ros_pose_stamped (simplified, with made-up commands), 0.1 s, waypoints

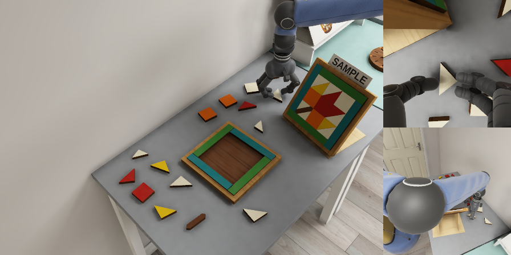R 804 -487 21, 0 -1 -100, 63 78 -1, 30, tips 0 -27 159, 15 25 160, -15 26 160. Base. Camera 203 460 1045, 52 -43 -74, -68 -73 -6
pose: {position: {x: 0.8038, y: -0.4868, z: 0.0213}, orientation: {x: 0.333, y: 0.943, z: -0.005, w: 0.000}}
gripper: {position: 0.0298}
thumb: {thumb_x: 0.0000, thumb_y: -0.0268, thumb_z: 0.1585}
index: {index_x: 0.0152, index_y: 0.0254, index_z: 0.1601}
middle: {middle_x: -0.0152, middle_y: 0.0257, middle_z: 0.1604}
base: {forward: 0.0000, left: 0.0000, turn_left: 0.000}

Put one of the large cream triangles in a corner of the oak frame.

pose: {position: {x: 0.8037, y: -0.4871, z: 0.0120}, orientation: {x: 0.327, y: 0.945, z: -0.003, w: -0.001}}
gripper: {position: 0.0299}
thumb: {thumb_x: 0.0000, thumb_y: -0.0270, thumb_z: 0.1586}
index: {index_x: 0.0152, index_y: 0.0259, index_z: 0.1600}
middle: {middle_x: -0.0152, middle_y: 0.0258, middle_z: 0.1603}
base: {forward: -0.0001, left: 0.0000, turn_left: -0.001}
